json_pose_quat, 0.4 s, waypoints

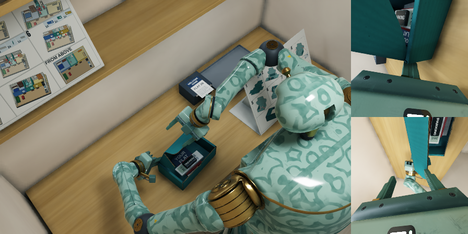R 394 157 271, 35 46 -82, -87 -18 -47, 75. L 455 214 50, 7 -82 -57, -5 57 -82, 0. Base. Camera -163 523 1365, 47 -31 -83, -60 -80 -5
{"right": {"position": [0.394, 0.157, 0.271], "rotation": [0.302, -0.766, 0.567, -0.005], "gripper": 0.075}, "left": {"position": [0.455, 0.214, 0.050], "rotation": [0.018, -0.040, 0.886, -0.461], "gripper": 0.000}, "base": [0.000, 0.000, 0.000]}

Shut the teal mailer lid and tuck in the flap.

{"right": {"position": [0.368, 0.151, 0.236], "rotation": [0.333, -0.763, 0.553, -0.033]}}
